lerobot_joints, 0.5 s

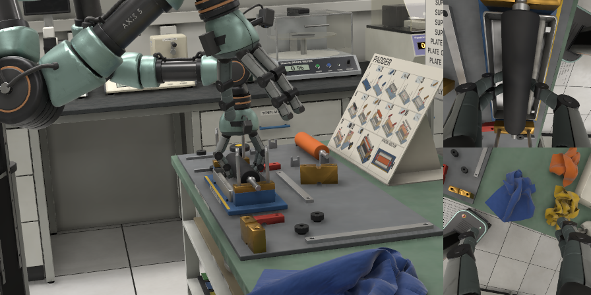R joints 11 18 121 23 -111 57, 488 -279 1136, 31 7 -95, 67 -72 17, 126, tips 0 -75 146, 12 74 147, -12 74 147. L joints -5 9 95 9 -90 20, 390 291 888, 0 0 -100, -95 -32 0, 35, tips 0 26 145, 12 -26 146, -12 -26 146. Torso joints 924. Base. Camera 586 -1336 1332, -14 96 -23, 99 13 -5
{"right_j1.pos": 10.7, "right_j2.pos": 18.2, "right_j3.pos": 120.7, "right_j4.pos": 23.5, "right_j5.pos": -111.2, "right_j6.pos": 57.5, "right_grip.pos": 100, "right_thumb_x.pos": 0.0, "right_thumb_y.pos": -75.0, "right_thumb_z.pos": 145.5, "right_index_x.pos": 11.5, "right_index_y.pos": 73.7, "right_index_z.pos": 146.7, "right_middle_x.pos": -11.5, "right_middle_y.pos": 73.7, "right_middle_z.pos": 146.7, "left_j1.pos": -4.9, "left_j2.pos": 9.4, "left_j3.pos": 94.5, "left_j4.pos": 9.5, "left_j5.pos": -89.5, "left_j6.pos": 19.6, "left_grip.pos": 28, "left_thumb_x.pos": 0.0, "left_thumb_y.pos": 25.9, "left_thumb_z.pos": 144.9, "left_index_x.pos": 11.5, "left_index_y.pos": -26.0, "left_index_z.pos": 146.3, "left_middle_x.pos": -11.5, "left_middle_y.pos": -26.0, "left_middle_z.pos": 146.3, "t1.pos": 923.5, "forward.pos": 0.0, "left.pos": 0.0, "turn_left.pos": 0.0}

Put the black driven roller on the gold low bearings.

{"right_j1.pos": 10.8, "right_j2.pos": 18.2, "right_j3.pos": 120.6, "right_j4.pos": 23.5, "right_j5.pos": -111.2, "right_j6.pos": 57.4, "right_grip.pos": 100, "right_thumb_x.pos": 0.0, "right_thumb_y.pos": -74.9, "right_thumb_z.pos": 145.6, "right_index_x.pos": 11.5, "right_index_y.pos": 73.6, "right_index_z.pos": 146.8, "right_middle_x.pos": -11.5, "right_middle_y.pos": 73.6, "right_middle_z.pos": 146.8, "left_j1.pos": -4.7, "left_j2.pos": 9.3, "left_j3.pos": 94.2, "left_j4.pos": 9.3, "left_j5.pos": -89.4, "left_j6.pos": 19.6, "left_grip.pos": 28, "left_thumb_x.pos": 0.0, "left_thumb_y.pos": 27.8, "left_thumb_z.pos": 145.1, "left_index_x.pos": 11.5, "left_index_y.pos": -27.4, "left_index_z.pos": 146.2, "left_middle_x.pos": -11.5, "left_middle_y.pos": -27.3, "left_middle_z.pos": 146.2, "t1.pos": 923.6, "forward.pos": 0.0, "left.pos": 0.1, "turn_left.pos": 0.0}
